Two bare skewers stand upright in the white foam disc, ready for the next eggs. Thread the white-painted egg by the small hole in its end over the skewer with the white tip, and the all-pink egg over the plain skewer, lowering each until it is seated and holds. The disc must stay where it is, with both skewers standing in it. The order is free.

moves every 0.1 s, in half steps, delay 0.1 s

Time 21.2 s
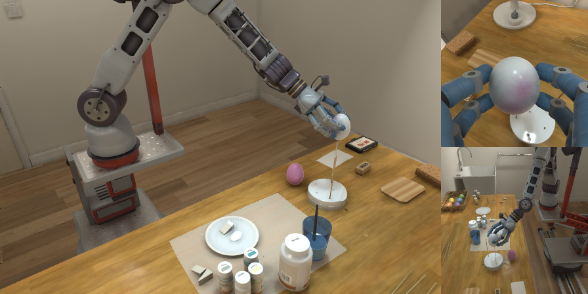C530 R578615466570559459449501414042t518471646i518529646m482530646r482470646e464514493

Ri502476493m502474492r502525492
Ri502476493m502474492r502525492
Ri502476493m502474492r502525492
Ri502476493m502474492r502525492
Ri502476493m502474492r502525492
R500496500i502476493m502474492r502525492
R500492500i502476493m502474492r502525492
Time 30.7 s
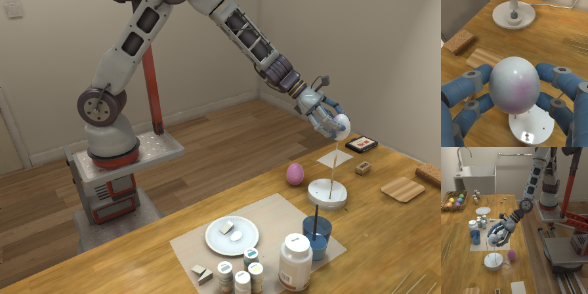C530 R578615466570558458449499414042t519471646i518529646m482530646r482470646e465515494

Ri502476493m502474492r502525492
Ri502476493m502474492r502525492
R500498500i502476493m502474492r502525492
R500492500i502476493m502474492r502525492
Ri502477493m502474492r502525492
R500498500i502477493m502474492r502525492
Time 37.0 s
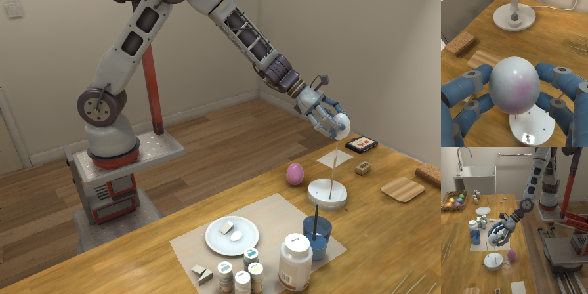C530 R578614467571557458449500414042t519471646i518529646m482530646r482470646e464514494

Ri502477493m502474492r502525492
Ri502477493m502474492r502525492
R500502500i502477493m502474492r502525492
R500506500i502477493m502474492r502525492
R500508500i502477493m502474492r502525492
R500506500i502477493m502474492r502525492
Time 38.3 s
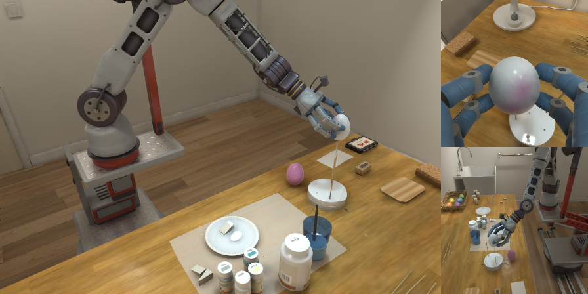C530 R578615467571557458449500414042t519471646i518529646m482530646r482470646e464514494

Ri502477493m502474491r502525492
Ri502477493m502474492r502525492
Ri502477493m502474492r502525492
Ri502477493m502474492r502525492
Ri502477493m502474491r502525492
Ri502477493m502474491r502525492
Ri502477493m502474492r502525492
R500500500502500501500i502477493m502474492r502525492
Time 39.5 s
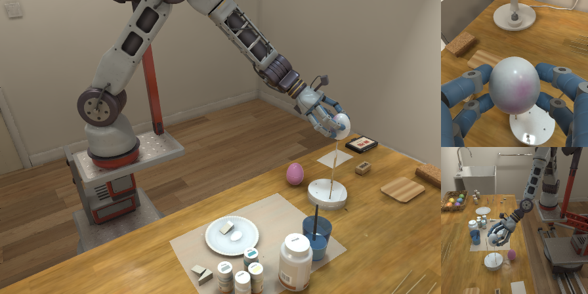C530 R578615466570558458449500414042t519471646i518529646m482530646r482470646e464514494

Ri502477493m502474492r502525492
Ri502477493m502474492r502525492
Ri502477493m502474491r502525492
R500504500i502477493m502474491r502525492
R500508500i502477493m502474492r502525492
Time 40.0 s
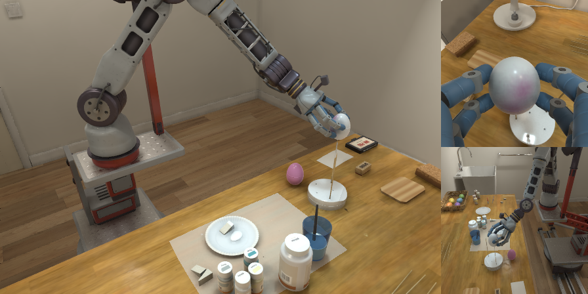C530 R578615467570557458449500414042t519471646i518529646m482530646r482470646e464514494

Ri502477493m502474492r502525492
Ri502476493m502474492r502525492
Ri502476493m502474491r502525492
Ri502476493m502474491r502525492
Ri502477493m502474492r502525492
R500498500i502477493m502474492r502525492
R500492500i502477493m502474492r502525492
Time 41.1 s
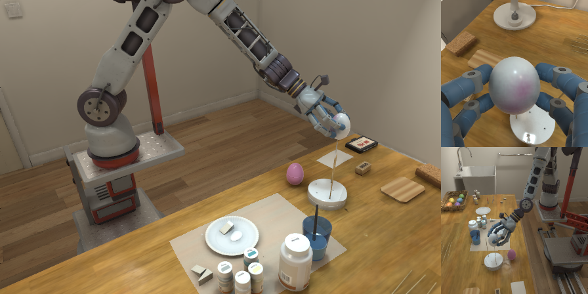C530 R578614467570558459449501414042t519471646i518529646m482530646r482470646e464514493

Ri502477493m502474492r502525492
Ri502477493m502474492r502525492
Ri502477493m502474492r502525492
R500506500i502477493m502474492r502525492
R500510500i502477493m502474492r502525492
Ri502477493m502474492r502525492
Ri502477493m502474492r502525492
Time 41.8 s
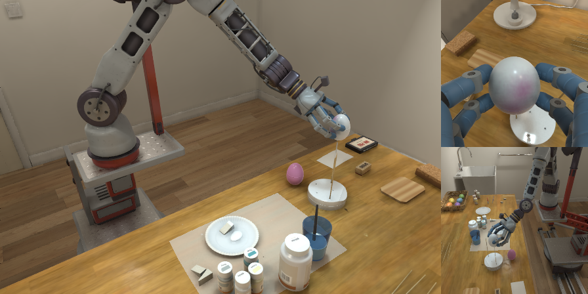C530 R578615467570558459449501414042t519471646i518529646m482530646r482470646e464514493

Ri502477493m502474492r502525492
Ri502477493m502474492r502525492
Ri502477493m502474492r502525492
R500498500i502477493m502474492r502525492
R500492500i502477493m502474492r502525492
Ri502477493m502474492r502525492
R500498500497500501500i502477493m502474492r502525492
Ri502477493m502474492r502525492
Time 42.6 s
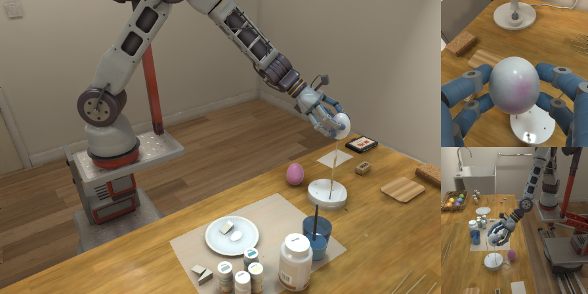C530 R578614467570558459449500414042t519471646i518529646m482530646r482470646e464514494

Ri502477493m502474492r502525492
Ri502477493m502474492r502525492
Ri502477493m502474492r502525492
Ri502477493m502474492r502525492
R500506500i502477493m502474492r502525492
R500510500i502477493m502474492r502525492
Ri502477493m502474492r502525492
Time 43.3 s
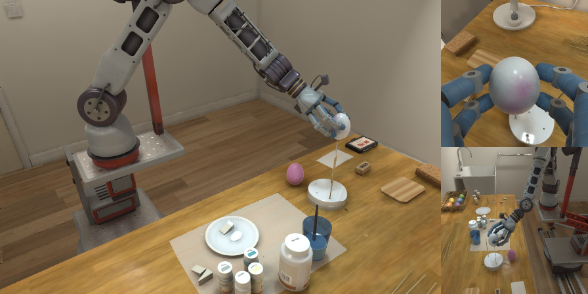C530 R578615467570558458449499414042t519471646i518529646m482530646r482470646e465514494

Ri502477494m502474492r502525492
Ri503477494m502474492r502525492
Ri503476493m502474492r502525492
R501500498i503476493m502474492r502525492
R506488497i503476493m502474492r502525492
R513476493i503476493m502474492r502525492
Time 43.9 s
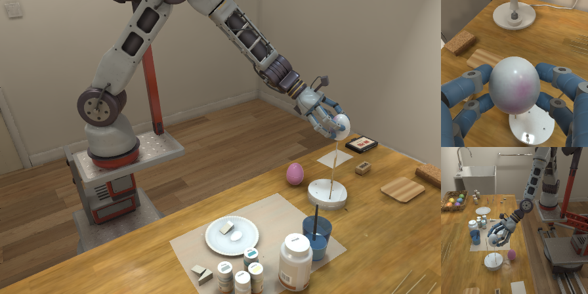C530 R578615466570558458449499414042t519471646i518529646m482530646r482470646e464514494

R525472486i503476493m502474492r502525492
R536478478i503476493m502474492r502525492
R538488479i503476493m503474492r502525492
R531494484i503476493m503474492r502525492
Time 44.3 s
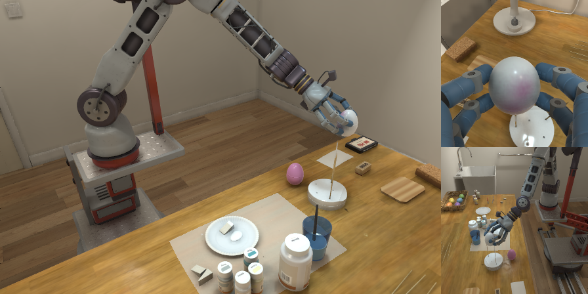C530 R584610463570558458449499414042t519471646i518529646m482530646r482470646e466516492

R516496490i503476493m503474492r502525492
R505498496i503476493m503474492r503525492
R500500500i503476493m503474492r503525492
Ri503476493m503474492r503525492
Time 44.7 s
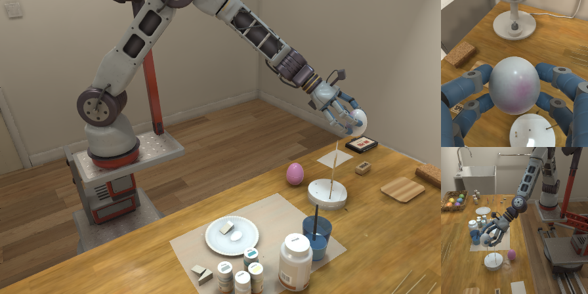C530 R587609461570558458449499414042t519471646i518529646m482530646r482470646e467517491

Ri503476493m503474492r503525492
Ri503476493m503474492r503525492
R491500504i503476493m503474492r503525492
R477502513t499516496i503476493m503474492r503525492
R467504521i503476493m503474492r503525492
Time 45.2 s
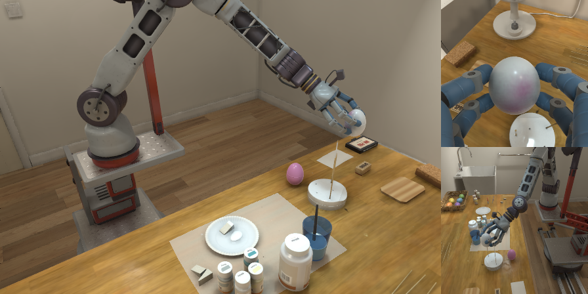C530 R585610462570558458449499414042t518471646i518529646m482530646r482470646e466516492

R463510524501500503500i503476493m503474492r503525492
R467516519i503477493m503474492r503525492
R479522510i503477493m503474491r503525492
R491518504i503477493m503474491r503525492
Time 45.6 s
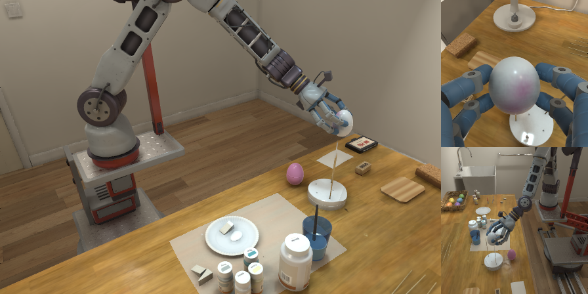C530 R578613466569559458449499414042t518471646i518529646m482530646r482470646e464514494

Ri503476493m503474491r503525492
Ri503476493m503474492r503525492
Ri503477493m503474492r502525492
Ri503477493m502474491r502525492
Ri503477493m502474491r502525492
R500500500497500501500i503476493m502474491r502525492
Ri503476493m502474492r502525492
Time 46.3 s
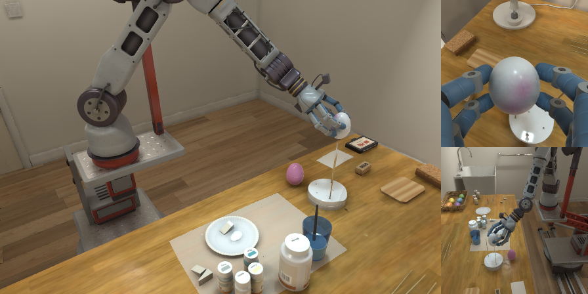C530 R578614467569559458449499414042t518471646i518529646m482530646r482470646e464514494

R500502500498500499500i502476493m502474492r502525492
R500502500498500499500i502477493m502474491r502525492
Ri502477493m502474491r502525492
Ri502476493m502474491r502525492
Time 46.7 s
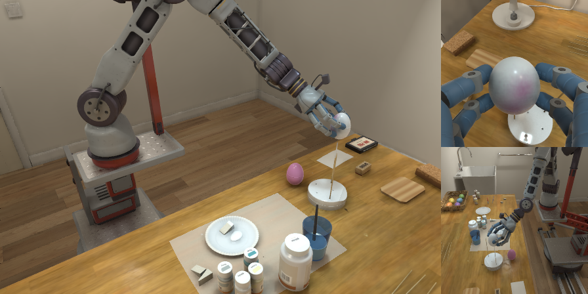C530 R578614467569558457449497414042t518471646i518529646m482530646r482470646e464514494

Ri502476493m502474492r502525492
Ri502476493m502474492r502525492
R500504500i502477493m502474491r502525492
R500508500i502476493m502474491r502525492
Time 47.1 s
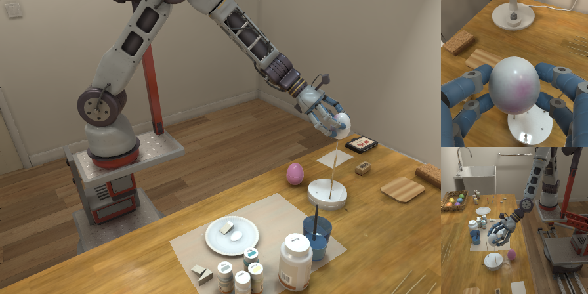C530 R578614467569558457449497414042t518471646i518529646m482530646r482470646e464514494

R500510500i502476493m502474491r502525492
Ri502476493m502474492r502525492
Ri502476493m502474492r502525492
Ri502476493m502474492r502525492
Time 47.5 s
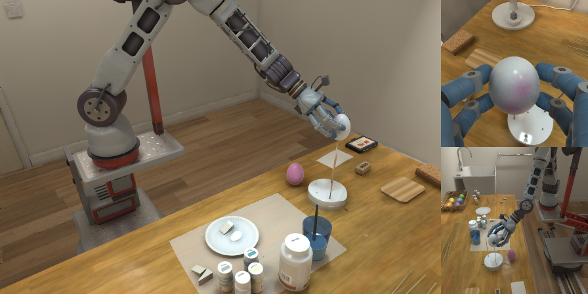C530 R578615467569558457449497414042t518471646i518529646m482530646r482470646e465515494

Ri502476493m502474492r502525492
R500500500i502476493m502474492r502525492
R500494500i502476493m502474492r502525492
R500492500i502476493m502474492r502525492
R500496500i502476493m502474492r502525492
R500500500503500499500i502476493m502474492r502525492
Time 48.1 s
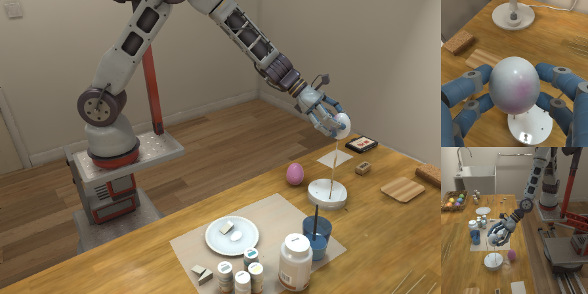C530 R578614467569558457449497414042t518471646i518529646m482530646r482470646e464514494

Ri502476493m502474492r502525492
R498500499i502476493m502474492r502525492
Ri502476493m502474492r502525492
Ri502476493m502474492r502525492
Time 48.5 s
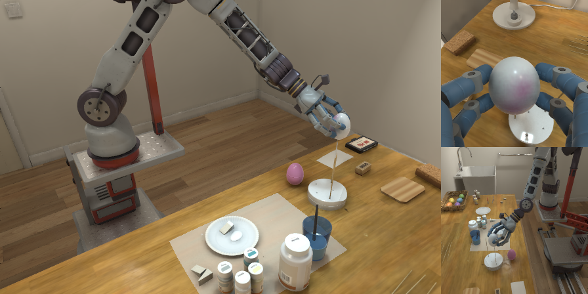C530 R578614467570558458449499414042t518471646i518529646m482530646r482470646e464514494

Ri502476493m502474492r502525492
R500502500499500497500i502476493m502474492r502525492
Ri502476493m502474492r502525492
Ri502476493m502474492r502525492
Ri502476493m502474492r502525492
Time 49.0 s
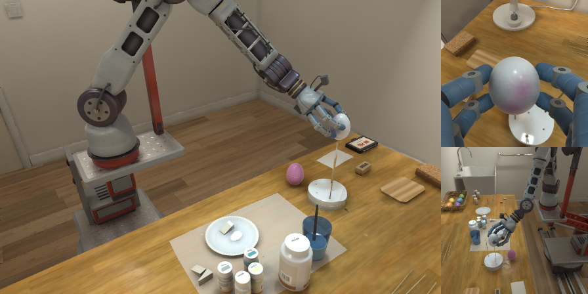C530 R578615467570557458449499414042t518471646i518529646m482530646r482470646e464514494

Ri502476493m502474492r502525492
Ri502476493m502474492r502525492
R500498500i502476493m502474492r502525492
R500496500i502476493m502474492r502525492
R500496500i502476493m502474492r502525492
Ri502476493m502474492r502525492
R500500500501500498500i502476493m502474492r502525492
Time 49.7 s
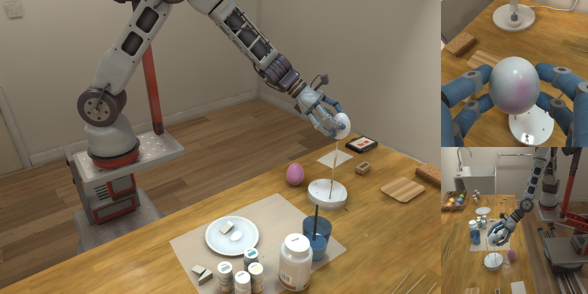C530 R578614467570557458449499414042t518471646i518529646m482530646r482470646e464514494

Ri502476493m502474492r502525492
Ri502476493m502474492r502525492
Ri502476493m502474492r502525492
Ri502476493m502474492r502525492
R500504500t500516495i502476493m502474492r502525492
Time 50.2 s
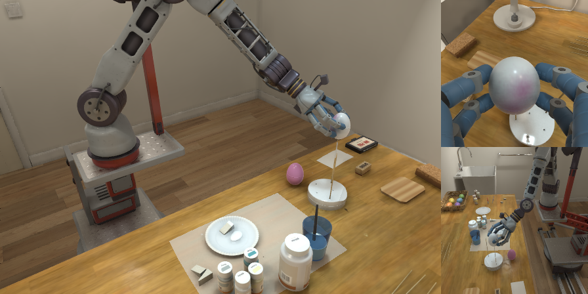C530 R578614467571557458449500414042t518471646i518529646m482530646r482470646e464514494

R500510500i502476493m502474492r502525492
R500510500i502476493m502474492r502525492
Ri502476492m502474491r502525492
Ri502476492m502474491r502525492
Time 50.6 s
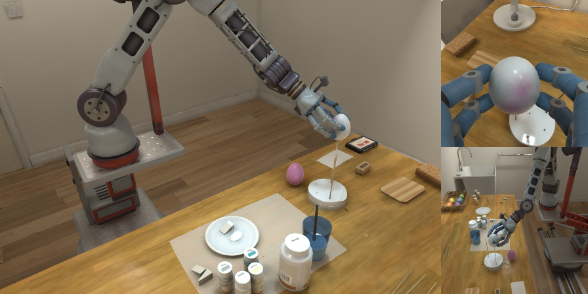C530 R578615467571557458449500414042t519471646i518529646m482530646r482470646e465515494

Ri502476492m502474491r502525492
Ri502476493m502474492r502525492
R500500500i502476493m502474492r502525492
R500494500i502476493m502474492r502525492
R500492500i502476493m502474492r502525492
R500496500498500499500i502476493m502474492r502525492
Ri502476493m502474492r502525492
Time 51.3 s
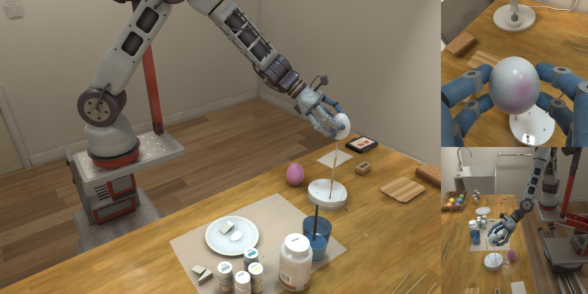C530 R578614467571557458449500414042t519471646i518529646m482530646r482470646e464514494

Ri502476492m502474491r502525492
Ri502476492m502474491r502525492
Ri502476493m502474492r502525492
Ri502476493m502474492r502525492
R502500501i502476493m502474492r502525492
R502500501499500502500i502476492m502474491r502525492
R502500501i502476492m502474491r502525492
